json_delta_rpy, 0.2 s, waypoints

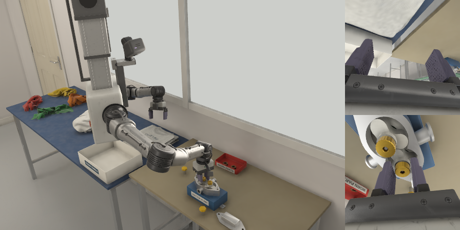R 429 -400 120, 0 0 -100, -98 -20 0, 30. L 327 221 191, -13 -32 -94, 79 -61 9, 94. Base. Camera -3 -1705 1173, 19 87 -45, 97 -25 -6

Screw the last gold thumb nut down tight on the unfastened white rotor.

{"right": {"position": {"x": -0.1, "y": 0.6, "z": -0.4}, "rotation": {"roll": 0.0, "pitch": 0.1, "yaw": 6.8}, "grip": 0.14}, "left": {"position": {"x": -0.5, "y": -0.2, "z": -0.4}, "rotation": {"roll": 0.0, "pitch": -0.3, "yaw": -0.1}}}
